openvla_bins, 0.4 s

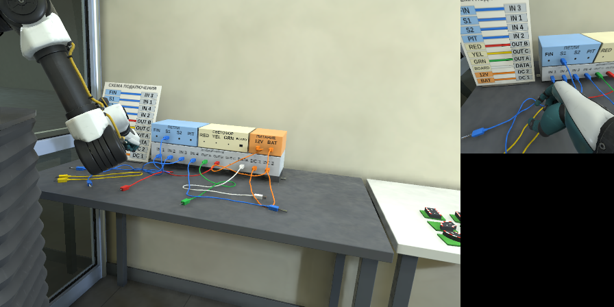R -422 -17 1231, -54 65 53, 60 -15 79, 16, tips 15 25 124, 15 69 125, 6 43 74, -10 40 66, -22 39 60. Base. Camera 395, 6 -97 -23

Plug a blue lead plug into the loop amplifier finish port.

111 132 129 129 107 122 45 128 128 128 128 128 128 128 128 128 128 128 128 128 128 128 128 128 128
